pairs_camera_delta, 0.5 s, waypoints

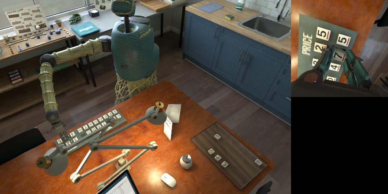R -607 286 1501, 3 70 71, -59 -56 58, 35. Base. Camera 1301, -3 -71 -71

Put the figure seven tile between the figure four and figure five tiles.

position x=+1 y=+13 z=+12 rotation rx=-0.1 ry=+0.0 rz=+0.0 grip=-14 | base forward=+0 left=+0 turn_left=+0.0
